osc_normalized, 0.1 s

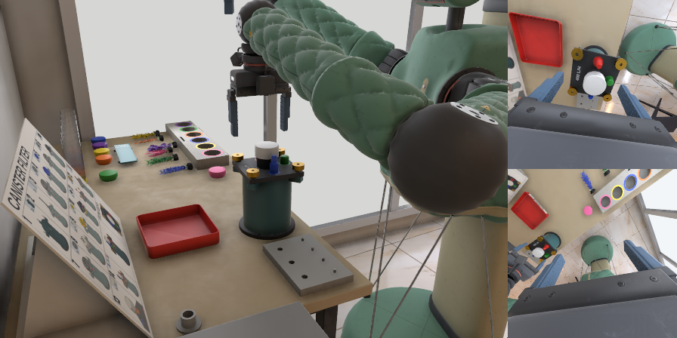R 609 -124 458, 0 0 -100, -9 -100 0, 110. L 569 187 228, 0 0 -100, -97 -23 0, 100. Base. Camera 674 1056 481, -10 -92 -37, -99 11 -1

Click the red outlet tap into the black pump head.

[-0.001, 0.002, 0.001, 0.000, 0.000, 0.000, -1.00, 0.023, 0.166, 0.048, 0.000, 0.000, 0.000, -1.00, 0.000, 0.000, 0.000]
